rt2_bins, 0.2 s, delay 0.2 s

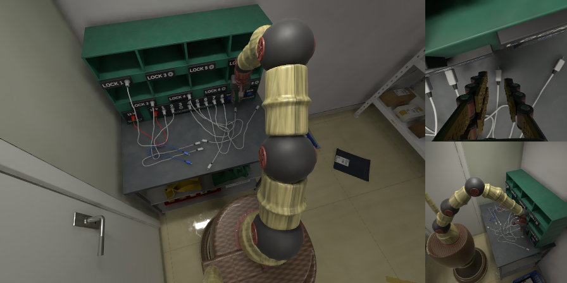R 712 -146 909, 18 -5 -98, -27 -96 0, 25. Base. Camera 44 171 1696, 48 -13 -87, -26 -97 0

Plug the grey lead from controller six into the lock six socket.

0 127 128 128 128 128 128 207 128 128 128
